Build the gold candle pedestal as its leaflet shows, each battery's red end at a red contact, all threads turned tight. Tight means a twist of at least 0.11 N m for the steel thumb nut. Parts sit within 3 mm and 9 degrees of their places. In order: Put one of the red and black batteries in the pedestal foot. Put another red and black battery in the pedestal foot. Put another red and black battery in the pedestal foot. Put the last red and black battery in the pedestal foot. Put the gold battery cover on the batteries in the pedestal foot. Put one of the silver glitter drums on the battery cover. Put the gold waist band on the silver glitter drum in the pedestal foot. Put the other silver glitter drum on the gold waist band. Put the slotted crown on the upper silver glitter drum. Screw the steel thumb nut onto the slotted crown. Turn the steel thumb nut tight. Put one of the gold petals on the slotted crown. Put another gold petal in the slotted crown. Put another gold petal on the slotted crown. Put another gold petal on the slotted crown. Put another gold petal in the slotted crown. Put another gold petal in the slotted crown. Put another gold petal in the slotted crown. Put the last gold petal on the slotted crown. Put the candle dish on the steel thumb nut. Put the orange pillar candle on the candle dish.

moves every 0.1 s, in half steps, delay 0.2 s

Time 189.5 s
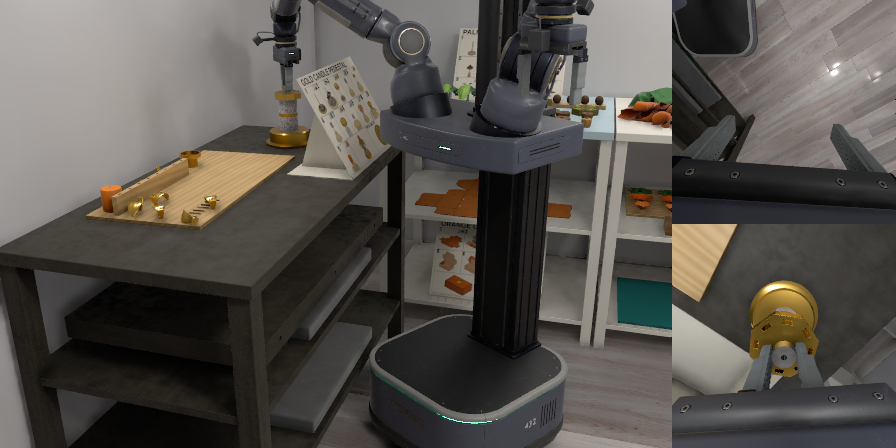C521 R460603818500600500469500595026e475515747 L594567578500600500554500416110e627482644

R502502499498612501500
R502502499498604501500
R502502499500566500500
R502502499500526500500
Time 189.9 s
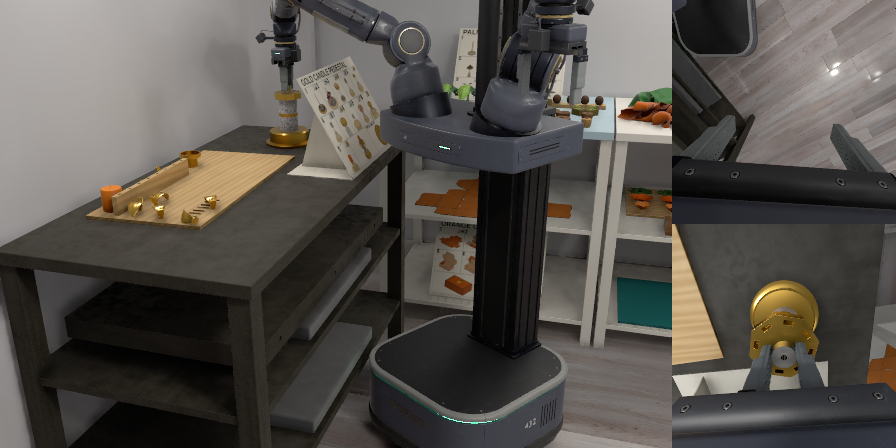C521 R460603818499600500553500585026e471523744 L594567578500600500554500416110e627482644

hold
hold
R502498501
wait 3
R502498499500500500510
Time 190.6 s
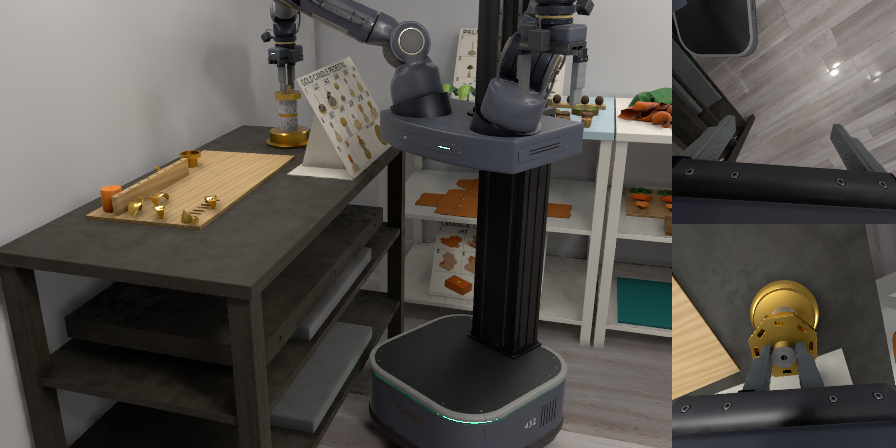C521 R460603818500600500562500578026e470523744 L594567578500600500554500416110e627482644

hold
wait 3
R502500501
R502500501500498500500
R502500501500464500500
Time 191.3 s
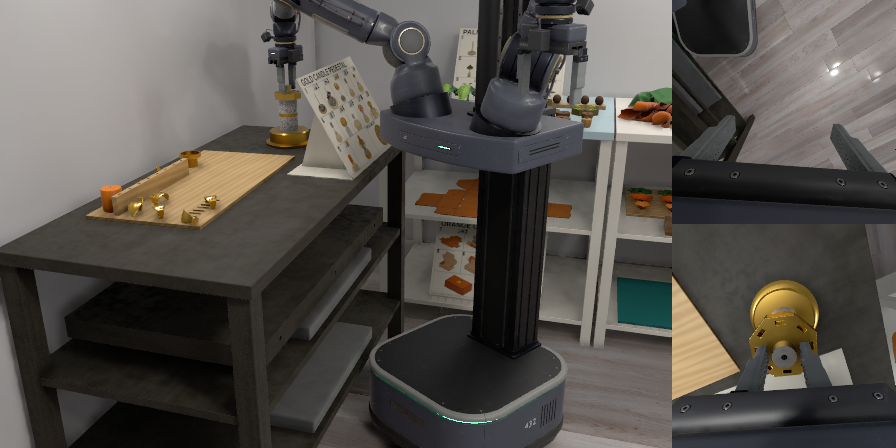C521 R460603818500600500562500578036e470523743 L594567578500600500554500416110e627482644

R502500499500420500500
R502500499500394500500e517472514
R502500501500388500500
R502500501500384500500e520470517
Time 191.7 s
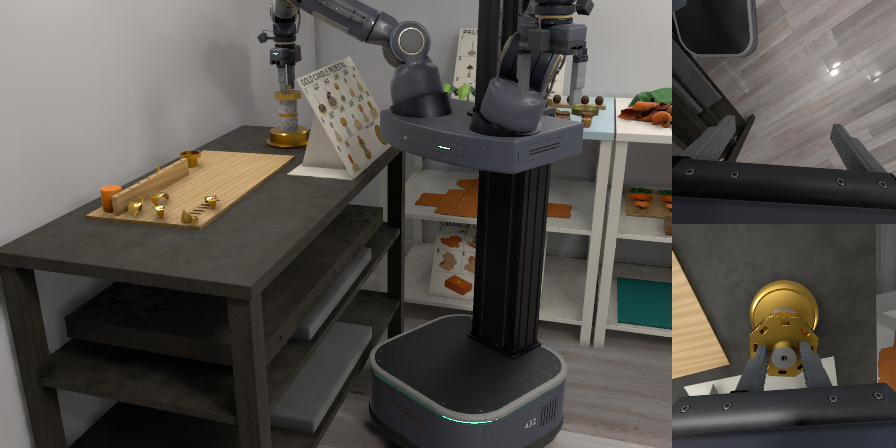C521 R460603818500600500539500592036e472521745 L594567578500600500554500416110e627482644

R502498501501388502500
R502498499501388502500
R502498499500386500500e523470520
R502498501500388500500
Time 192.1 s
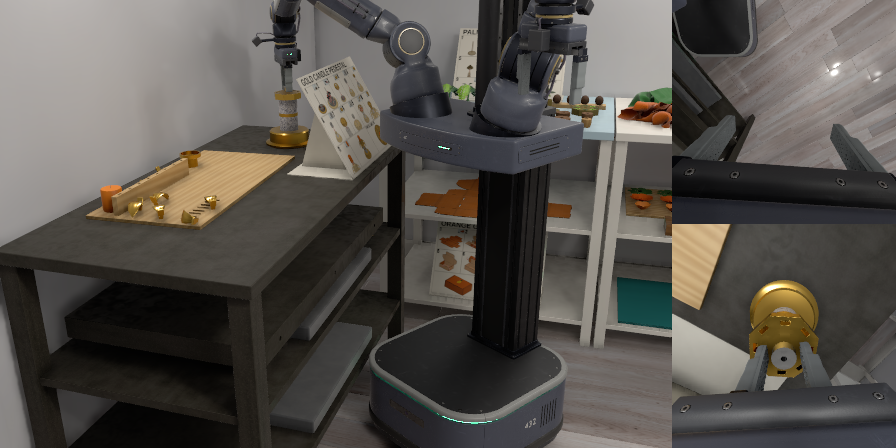C521 R460603818500600500460500592036e476514748 L594567578500600500554500416110e627482644

R502498501500386500500
R502498499500388500500e523476520
R502498499500388500500
R502500499500388500500
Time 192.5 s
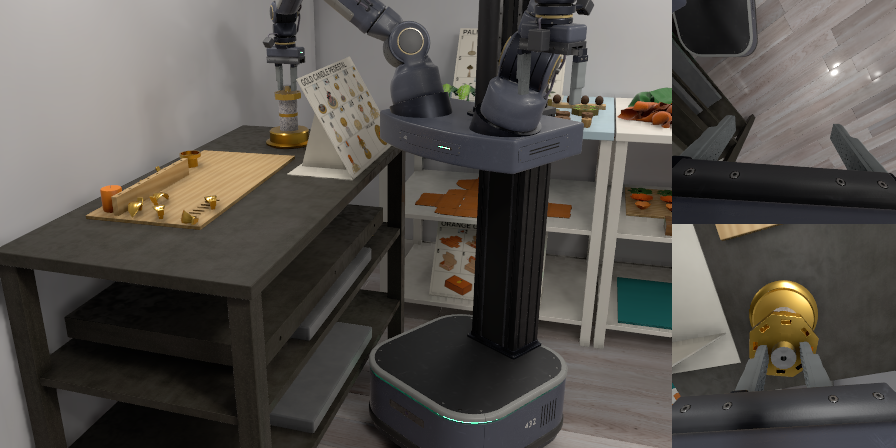C521 R460603818500600500403500524036e482507754 L594567578500600500554500416110e627482644

R502498501501386502500
R502498501501386502500
R502498501500388500500e521486521
R502498499500386500500
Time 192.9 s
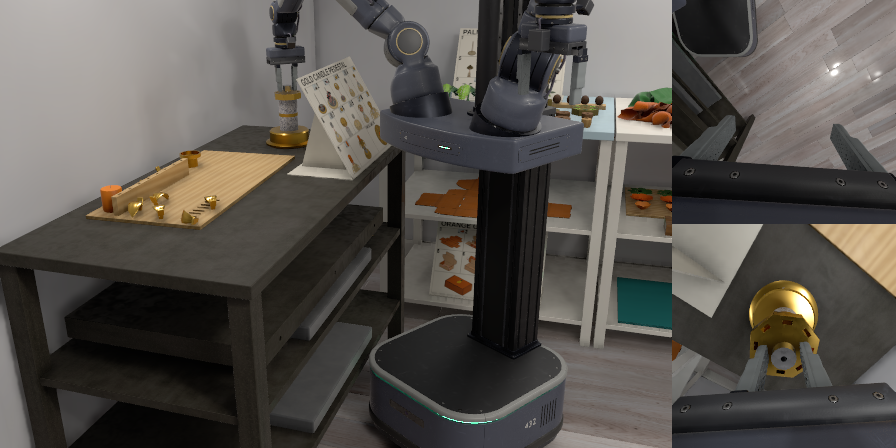C521 R460603818499600500416499446036e488502759 L594567578500600500554500416110e627482644

R500500500500388500500
R502498499501386502500
R502498499501386502500
R502498499501388502500
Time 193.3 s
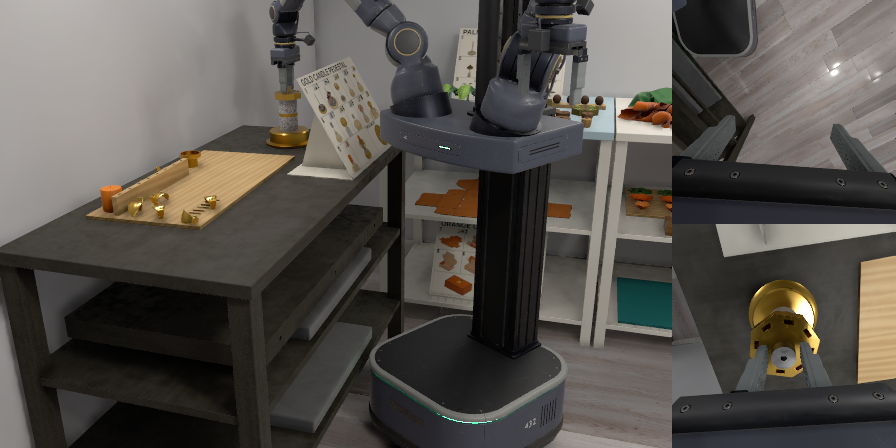C521 R460603818500600499481499402036e493499764 L594567578500600500554500416110e627482644

R502500499502388499500
R502498501502388499500e512496513
R502498501500388500500
R502498499500388500500
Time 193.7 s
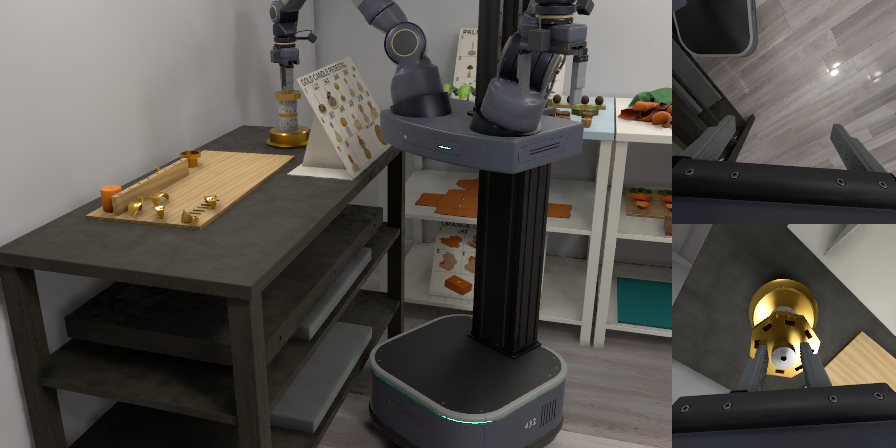C521 R460603818500600500550500413036e496498767 L594567578500600500554500416110e627482644

R500498500501388502500
R500498500501424502500
R502498501500468500500
R502500499500492500500
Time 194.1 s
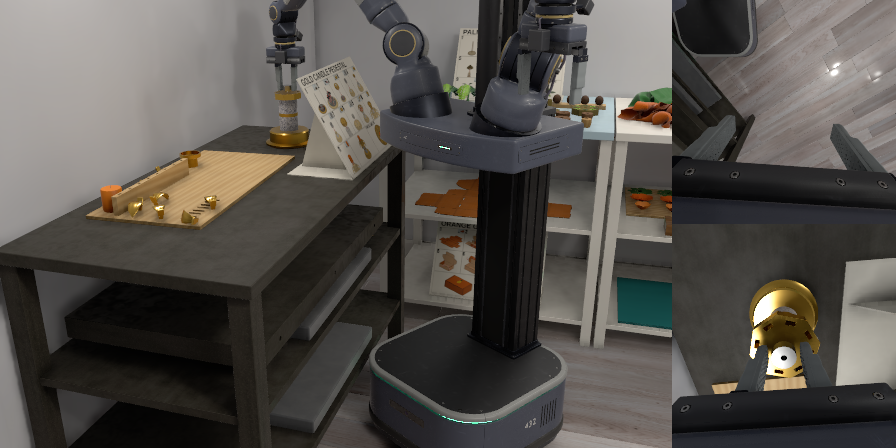C521 R460603818500600500599500484036e500497771 L594567578500600500554500416110e627482644

R502500499500500500464
hold
hold
hold
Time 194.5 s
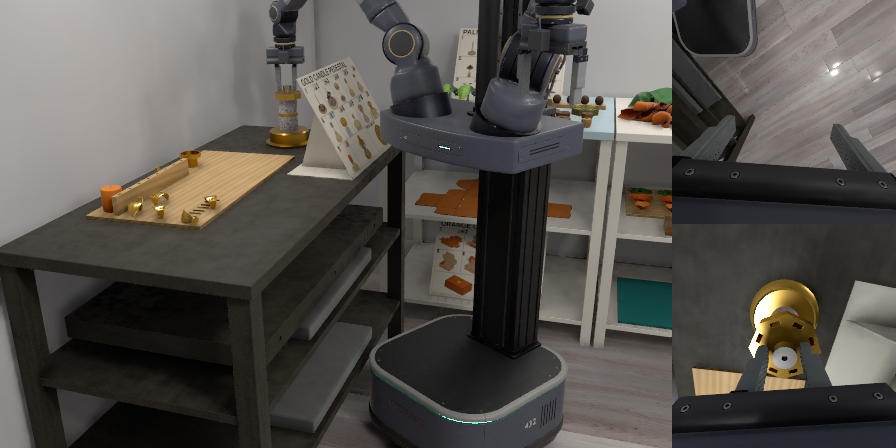C521 R460603818500600500600500491036e500497771 L594567578500600500554500416110e627482644

hold
hold
R502498501500502500500
R502498501500538500500
R502498501500582500500
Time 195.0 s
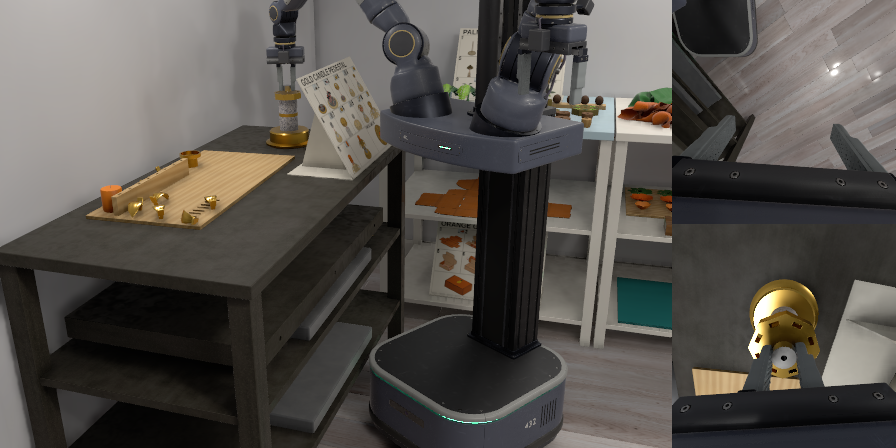C521 R460603818500600500600500491026e500497771 L594567578500600500554500416110e627482644

R502498501500608500500
R502498499500614500500e479506479
R502498499500616500500
R502498499500616500500
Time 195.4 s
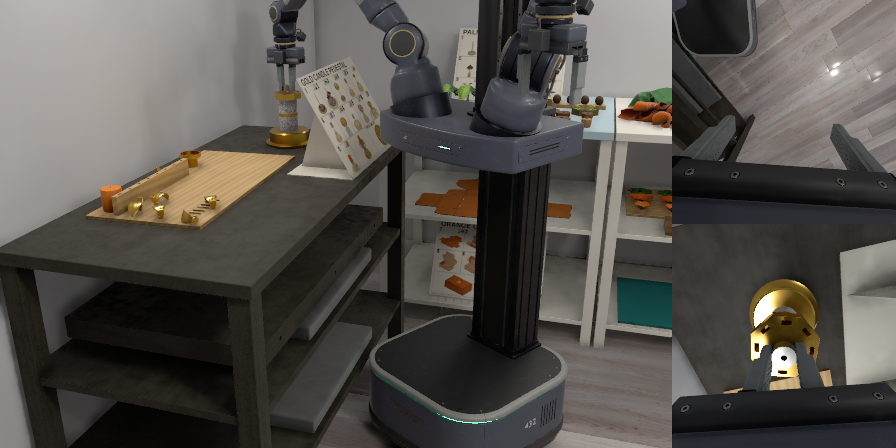C521 R460603818500600500584500446026e498497769 L594567578500600500554500416110e627482644

R502498499500614500500
R502498501498616501500
R502498499498616501500e474514476
R502498499500618500500
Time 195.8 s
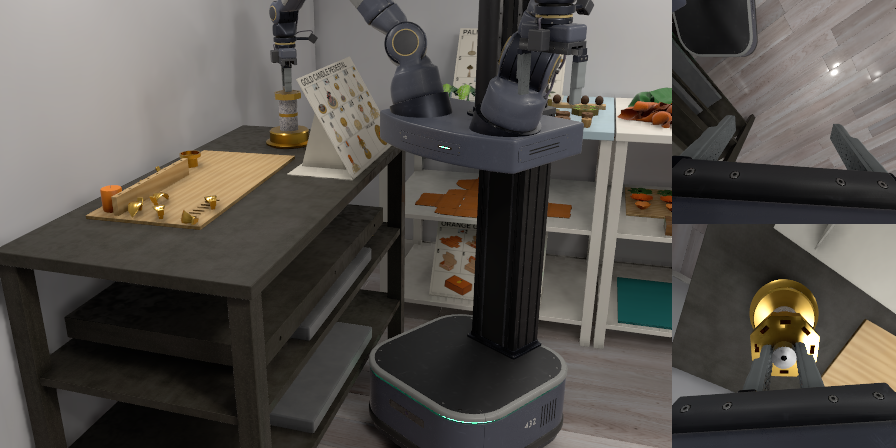C521 R460603818500600500507500400026e493499764 L594567578500600500554500416110e627482644

R502498499498614499500
R502498499498618501500
R502498499500616500500
R502498499500616500500e471524473
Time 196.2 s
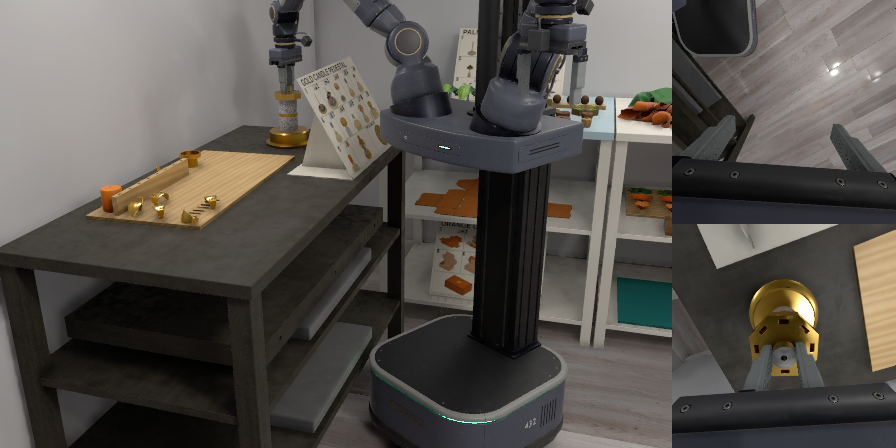C521 R460603818500600500438500422026e489501760 L594567578500600500554500416110e627482644

R502498499498614501500
R502498499500614500500
R502498499500616500500
R502498499498614501500e470532476
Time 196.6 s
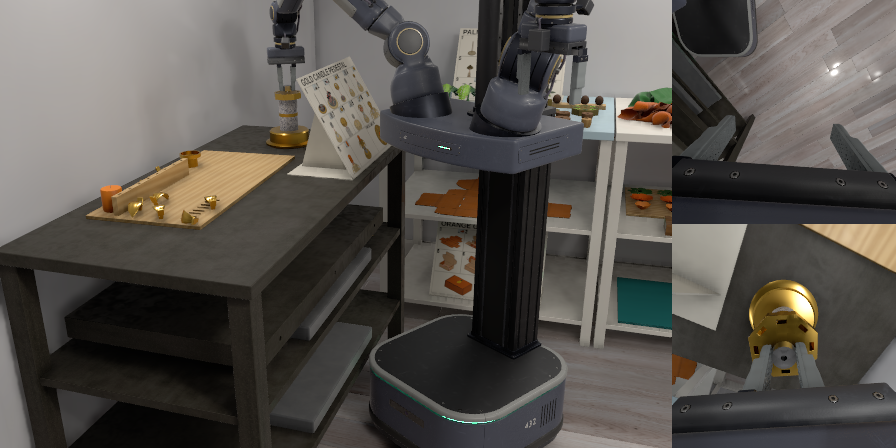C521 R460603818500600500400500493026e484505755 L594567578500600500554500416110e627482644

R502498499498616501500
R502498499500614500500
R502498499499614498500
R502498499499616498500
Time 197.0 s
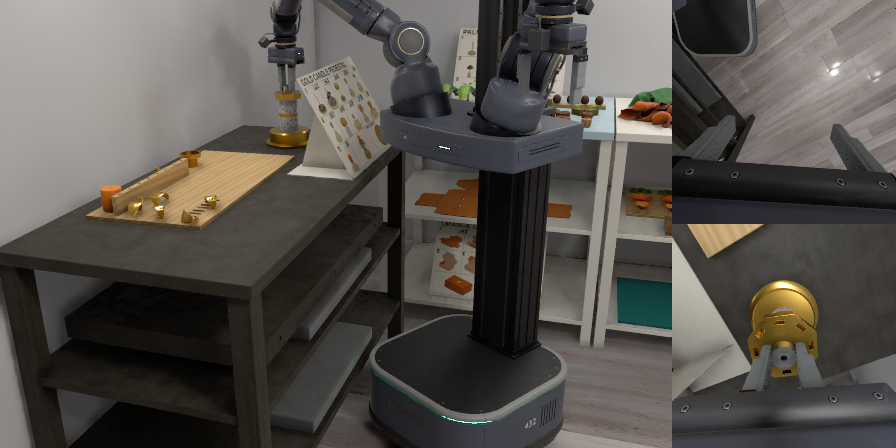C521 R460603818499600500429500570026e478512750 L594567578500600500554500416110e627482644

R502498499500614500500e476538482
R502498499500616500500
R500498500498614501500
R500498500498616501500e480534489
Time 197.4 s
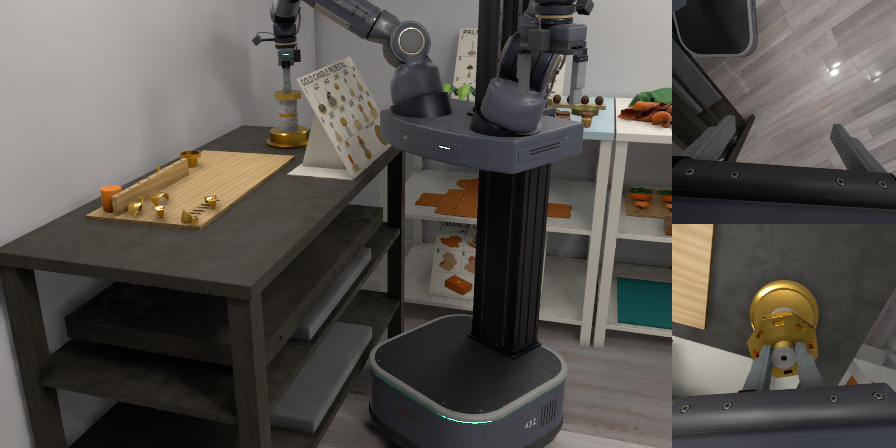C521 R460603818500600500504500600026e473518746 L594567578500600500554500416110e627482644

R501498502500618500500
R501498502500612500500
R502498501500580500500
R502498501500534500500
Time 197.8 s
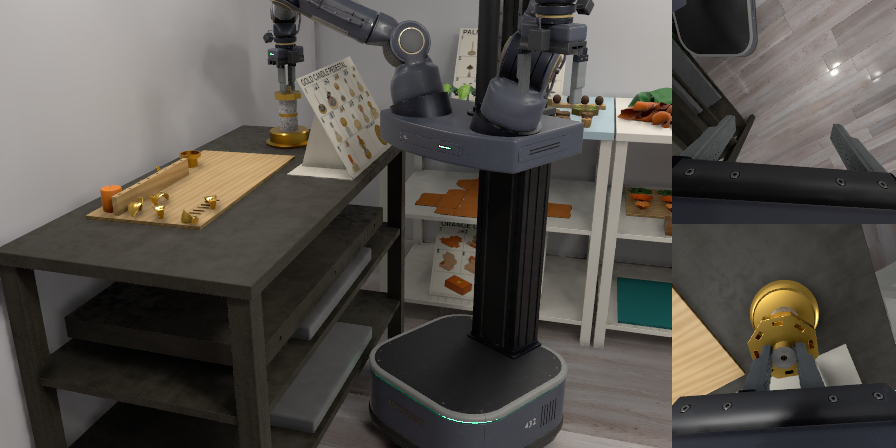C521 R460603818500600500576500565026e469525743 L594567578500600500554500416110e627482644

hold
hold
R502498501500500500510
hold
